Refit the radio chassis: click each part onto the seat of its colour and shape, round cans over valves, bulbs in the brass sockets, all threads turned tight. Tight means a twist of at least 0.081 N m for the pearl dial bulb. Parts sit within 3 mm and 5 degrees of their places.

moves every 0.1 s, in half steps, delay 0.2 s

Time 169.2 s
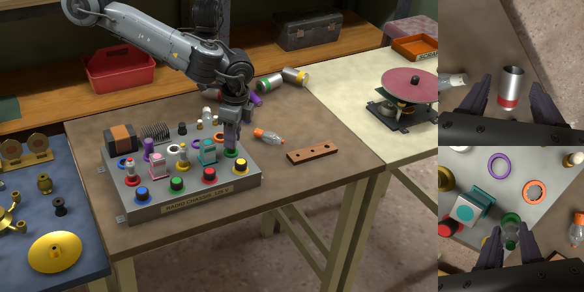C540 R510699492498600500535501594027e429613508 L491707576500600500526500596061e544598619

R499522503 L503538501
R499514503500500496500 L503526501
R499506503 L504514502
R499498503
hold
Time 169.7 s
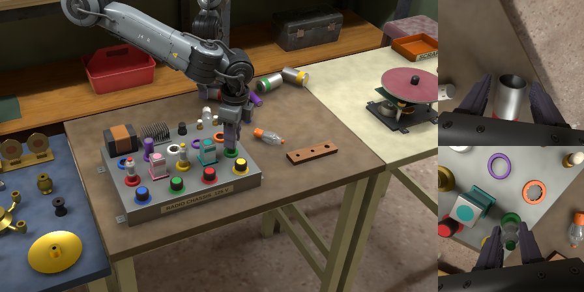C540 R510699492499600500535500594027e429613508 L492717576500600500526500597061e541600616

R499496503
L498500501
L498500501500498500460
L498500501500498500460
L498502501500500500460
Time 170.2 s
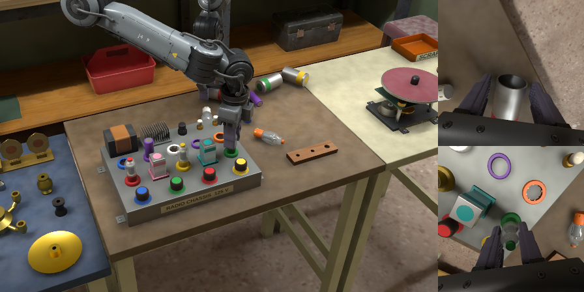C540 R510699492499600500535500594027e428613508 L492717576500600500526500597061e541600616

hold
hold
L498500501500500500460
L498500501500500500490
L498500501500500500490
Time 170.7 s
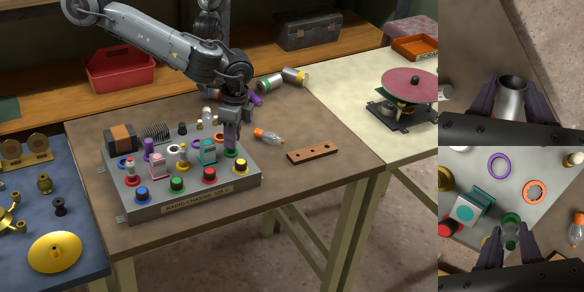C540 R510699492499600500535500594027e428613508 L492717576500600500526500597043e541600616

L500500500500500500490
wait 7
L496502500
hold
L497502499
hold
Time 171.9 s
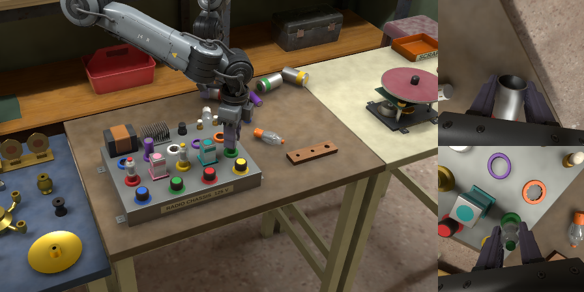C540 R510699492499600500535500594027e428613508 L492717576500600500526500597043e540600616

hold
R499496503501500497536 L503474494e520496507
L508446486500502500500
L516446475497516502500
L518458464490530503500
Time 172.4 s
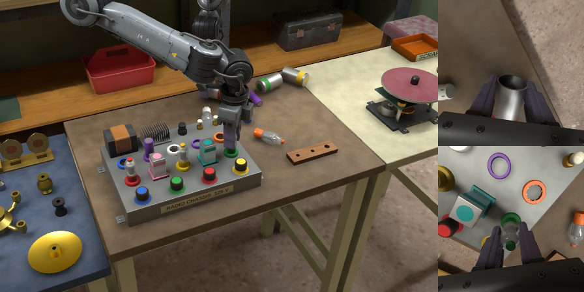C540 R510699492499600500535500594027e428613508 L492713575500600500526500597043e544599617

L528464449479540508500
R498498501 L529464439469548511500
L534468434464550509500e589488486
L533470433460550507500
L533474433458548503500
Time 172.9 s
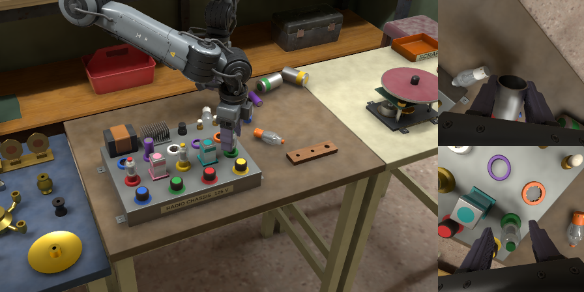C540 R510698493500600500535500594063e427613509 L499701562491598483557519580043e564597616

R500498500 L531476434457546502500
R500482500 L532476431455546498500
R500464500 L533476433453544495500
R500452500 L531478434450540494500
R501444502 L530478436448536491500
